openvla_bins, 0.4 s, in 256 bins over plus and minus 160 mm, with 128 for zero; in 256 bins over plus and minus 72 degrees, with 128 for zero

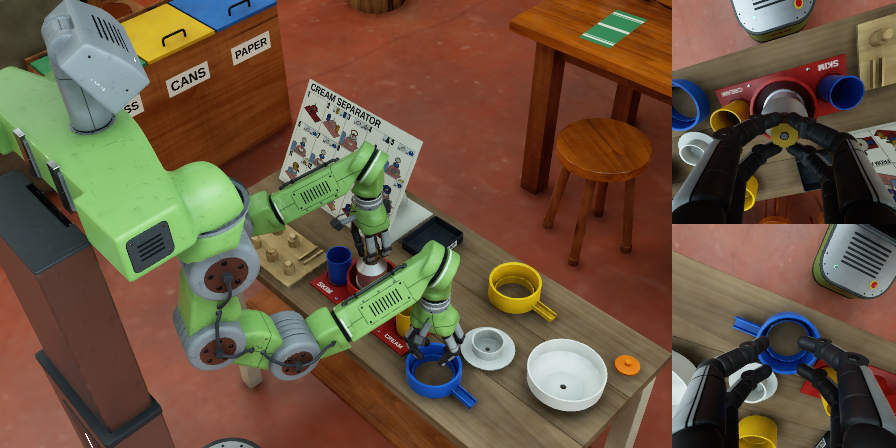R 202 261 1639, 7 73 68, -90 -24 35, 30, tips 19 -23 146, 18 23 147, -18 23 147, -18 -23 146. L 79 63 1786, 7 73 68, -43 -59 68, 3, tips 19 10 145, 18 -10 146, -18 -9 145, -18 10 145. Base. Camera 2174, -7 -73 -68

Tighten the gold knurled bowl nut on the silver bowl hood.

128 128 128 128 128 128 60 128 128 128 128 128 128 128 128 128 128 128 128 128 129 128 134 192 187 0 128 128 128 128 128 128 128 128 128 128 128 128 128 128 128
